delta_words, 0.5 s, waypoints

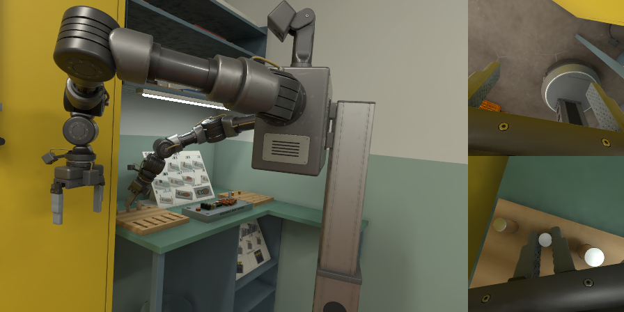R -427 350 1257, -50 87 5, 10 0 100, 15. L -374 239 738, 0 100 0, 33 0 94, 110. Base. Camera 409, 1 9 100, 100 -8 0

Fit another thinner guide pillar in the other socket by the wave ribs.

R right 1 up 27 tipaway 0 close 15 L right 0 B500500499
